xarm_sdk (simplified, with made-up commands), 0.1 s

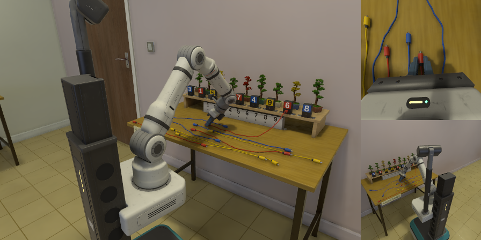R 581 190 21, -13 56 -82, 98 22 0, 13. Base. Camera -370 -766 568, 57 74 -36, 78 -63 -4
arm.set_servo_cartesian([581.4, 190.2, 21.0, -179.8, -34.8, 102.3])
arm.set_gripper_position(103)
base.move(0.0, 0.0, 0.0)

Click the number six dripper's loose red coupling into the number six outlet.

arm.set_servo_cartesian([585.0, 186.0, 45.1, -179.7, -34.8, 97.7])
arm.set_gripper_position(0)
base.move(0.1, 0.0, 0.0)
